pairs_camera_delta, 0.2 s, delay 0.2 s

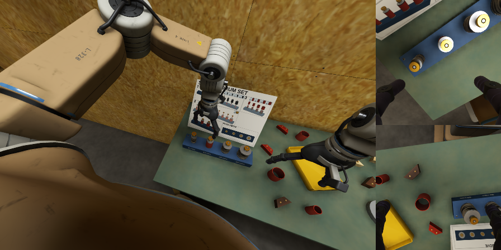R 338 147 395, 0 62 78, -88 -37 29, 126, tips 0 -74 146, 0 74 147. L 75 13 560, 0 62 78, 64 60 -48, 95, tips 0 57 146, 0 -54 147. Base. Head 28 51. Camera 664, 0 -62 -78

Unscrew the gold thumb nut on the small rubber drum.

R: position x=+0 y=+0 z=+0 rotation rx=+0.0 ry=+0.0 rz=+0.0 | L: position x=-31 y=-3 z=+42 rotation rx=-0.1 ry=+10.6 rz=+13.6 grip=-28 thumb thumb_x=+0 thumb_y=-11 thumb_z=+0 index index_x=+0 index_y=+19 index_z=-12 | base forward=+0 left=+0 turn_left=+0.0
